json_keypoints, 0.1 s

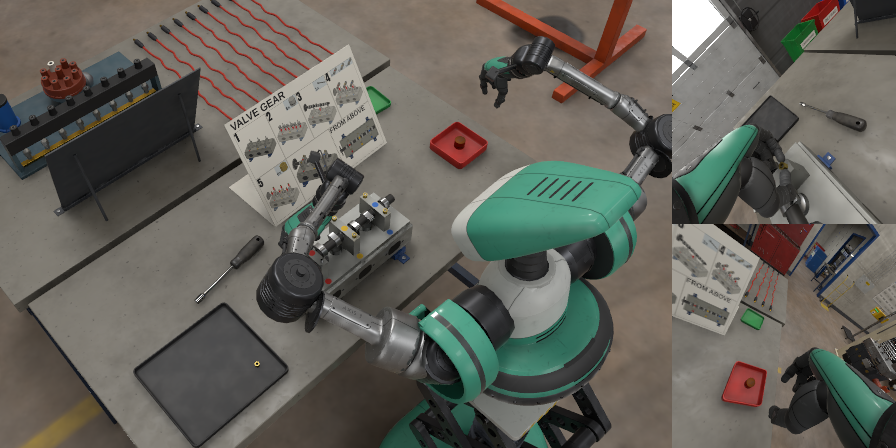R 472 -399 250, 0 0 -100, 97 -25 0, 23, tips 15 21 125, 15 73 125, 6 44 74, -10 40 66, -21 39 59. L 480 198 153, 0 -1 -100, -20 -98 1, 4, tips 17 -34 107, 18 -61 108, 6 -44 74, -10 -40 66, -21 -39 60. Base. Camera -263 698 1404, 47 -38 -80, -65 -76 -2
{"right": {"points": [472.7, -398.8, 369.9, 451.7, -393.7, 250.0, 493.1, -404.5, 249.9], "thumb": [14.9, 20.6, 124.7], "index": [15.0, 73.2, 125.1], "middle": [5.8, 43.5, 74.3], "ring": [-9.6, 40.2, 65.6], "little": [-21.3, 38.9, 59.4]}, "left": {"points": [480.2, 199.5, 273.4, 478.1, 186.6, 153.5, 482.8, 209.7, 153.3], "thumb": [17.1, -33.5, 106.6], "index": [18.0, -60.5, 108.2], "middle": [6.3, -43.7, 74.2], "ring": [-9.6, -40.4, 66.0], "little": [-21.0, -38.9, 59.5]}, "base": [0.0, 0.0, 0.000]}

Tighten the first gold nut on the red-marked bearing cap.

{"right": {"points": [472.4, -399.1, 370.2, 451.5, -393.9, 250.3, 492.8, -404.6, 250.2], "thumb": [15.0, 20.6, 124.7], "index": [15.0, 73.4, 125.2], "middle": [5.7, 43.6, 74.5], "ring": [-9.7, 40.2, 65.1], "little": [-20.7, 39.2, 59.6]}, "left": {"points": [480.1, 196.3, 275.1, 483.2, 185.8, 155.1, 476.7, 207.0, 155.1], "thumb": [18.1, -31.5, 106.6], "index": [19.0, -55.5, 108.2], "middle": [6.3, -43.8, 74.4], "ring": [-9.6, -40.5, 66.0], "little": [-20.8, -38.8, 59.5]}, "base": [-0.1, 0.1, 0.000]}
